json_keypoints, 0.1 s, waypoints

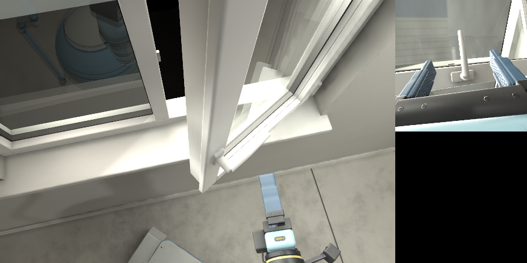R 537 -87 1547, 77 60 -23, -5 -30 -95, 94. Camera 363 -25 2221, 28 18 -94, 54 -84 0
{"arm": {"points": [444.8, -158.0, 1574.3, 540.0, -69.2, 1600.8, 534.2, -103.8, 1492.3]}}

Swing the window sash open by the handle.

{"arm": {"points": [439.5, -162.0, 1576.5, 534.6, -73.0, 1602.6, 528.6, -107.7, 1494.2]}}
